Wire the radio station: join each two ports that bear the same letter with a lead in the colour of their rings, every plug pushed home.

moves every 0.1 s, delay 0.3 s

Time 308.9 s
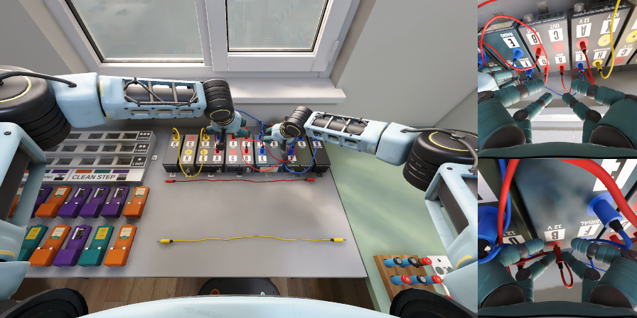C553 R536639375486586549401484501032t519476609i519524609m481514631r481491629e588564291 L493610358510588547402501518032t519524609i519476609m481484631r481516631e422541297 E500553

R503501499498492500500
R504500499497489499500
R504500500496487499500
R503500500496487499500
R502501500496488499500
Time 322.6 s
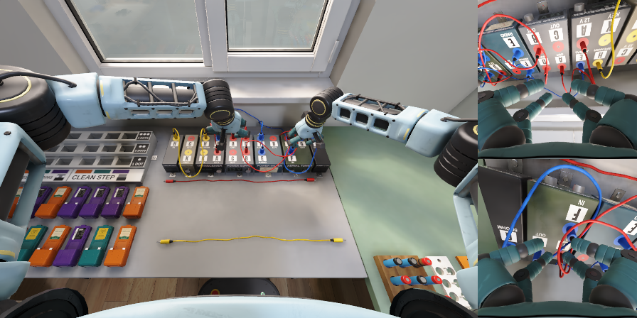C553 R557633364495598520403500476032t519476609i519524609m481515631r481485631e595557288 L493610357510588547402501518032t519524609i519476609m481484631r481516631e422541297 E500553

Rm500489498r500511498
hold
hold
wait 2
Rm500498499
hold
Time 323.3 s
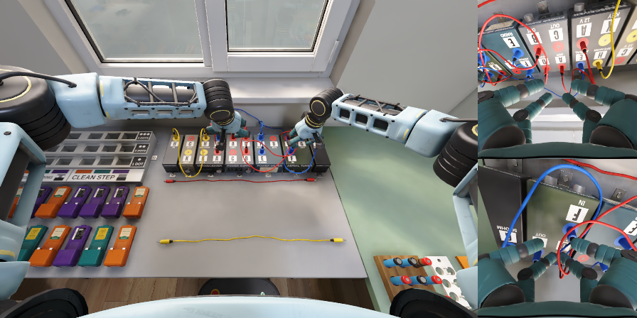C553 R557633364495598520403500476032t519476609i519524609m481507630r481493630e595557288 L493610357510588547402501518032t519524609i519476609m481484631r481516631e422541297 E500553

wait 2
R499496499
R498492500
R495485501
R493478502
R489473504
R487470505
R485469507
R483469508e485487510
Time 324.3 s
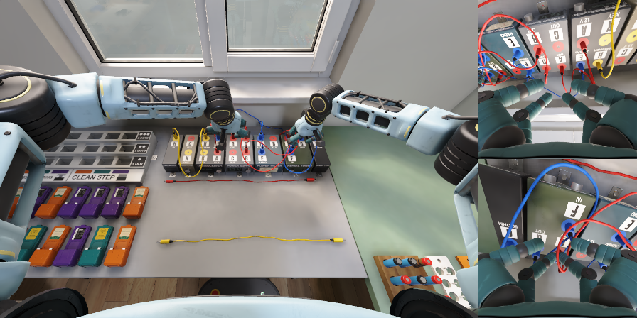C553 R556629365495598520403500476032t519476609i519524609m481507630r481493630e595556288 L493610357510588547402501518032t519524609i519476609m481484631r481516631e422541297 E500553

R482470509
R481471509
R482471510
R482471509
R482471509
